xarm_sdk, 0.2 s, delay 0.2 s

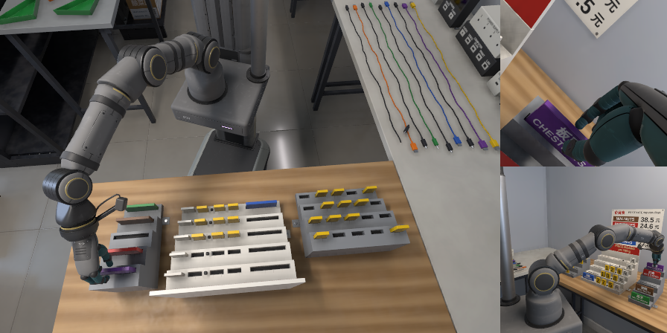R 716 32 995, 14 6 -99, 92 36 15, 9, tips 13 24 105, 13 55 105, 5 36 62. Base. Camera 683 362 1625, -43 -14 -89, -29 96 -1
arm.set_servo_cartesian([715.6, 32.1, 994.6, 171.3, -0.2, 111.4])
arm.set_gripper_position(93)
arm.move_thumb(13.0, 24.2, 104.7)
arm.move_index(13.1, 54.7, 105.4)
arm.move_middle(5.1, 36.5, 62.3)
base.move(0.0, 0.0, 0.0)

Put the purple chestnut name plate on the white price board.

arm.set_servo_cartesian([715.6, 32.0, 993.0, 171.4, -0.2, 111.5])
arm.set_gripper_position(11)
arm.move_thumb(13.0, 30.2, 104.7)
arm.move_index(13.1, 49.7, 105.4)
arm.move_middle(4.7, 36.6, 62.0)
base.move(-0.1, 0.1, 0.0)
